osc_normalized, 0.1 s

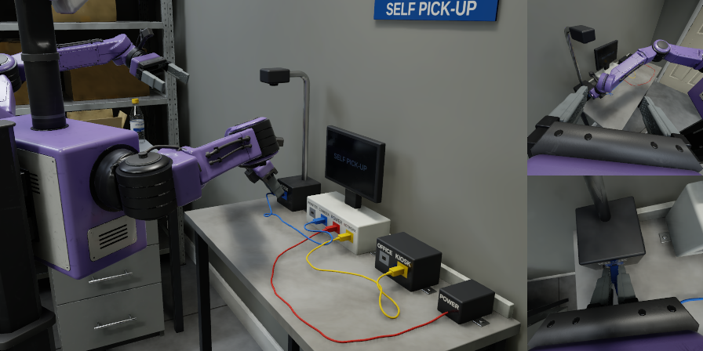R 696 -89 56, 50 -26 -83, -47 -89 0, 14. L 538 164 380, 10 -91 -39, -99 -6 -11, 94. Camera -506 -898 563, 78 55 -30, 58 -81 0

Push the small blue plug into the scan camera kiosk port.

[-0.018, 0.015, 0.002, 0.000, 0.000, 0.000, 1.00, 0.001, 0.000, 0.000, 0.000, 0.000, 0.000, -1.00]
